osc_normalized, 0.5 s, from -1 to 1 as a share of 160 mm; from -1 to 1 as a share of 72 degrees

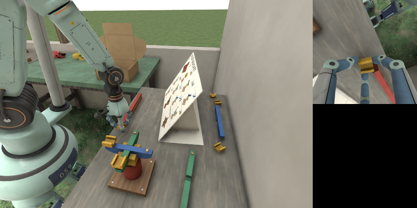R 219 185 44, 0 0 -100, -54 84 0, 34, tips 0 -25 146, 22 13 146, -21 12 146. Base. Camera 513 -277 527, -22 79 -57, 97 25 -3

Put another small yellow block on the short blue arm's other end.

[0.004, -0.009, 0.089, 0.000, 0.000, 0.000, 0.73, 0.000, 0.000, 0.000, 0.000, 0.000, 0.000, 0.000, 0.000, 0.000, 0.000, 0.000, 0.000]
